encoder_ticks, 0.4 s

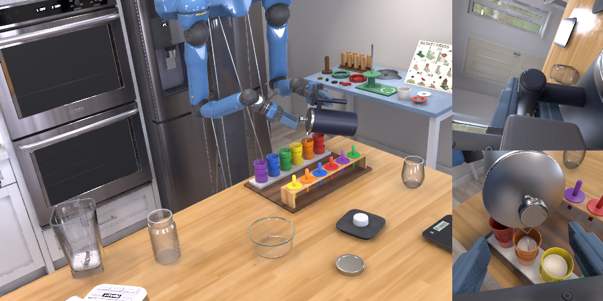R joints -21 -12 127 26 -63 141, 454 19 195, 56 63 -53, 80 -58 16, 94. L joints -18 -14 127 -35 -32 -50, 547 140 287, 100 1 -7, -7 -14 -99, 24. Torso joints 826. Base. Camera 2049 -1092 1049, -81 39 -44, 48 87 -11
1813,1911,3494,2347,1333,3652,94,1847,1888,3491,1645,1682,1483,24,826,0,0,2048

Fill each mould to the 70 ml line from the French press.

1813,1909,3495,2347,1334,3651,94,1845,1887,3494,1639,1683,1483,0,826,0,0,2048
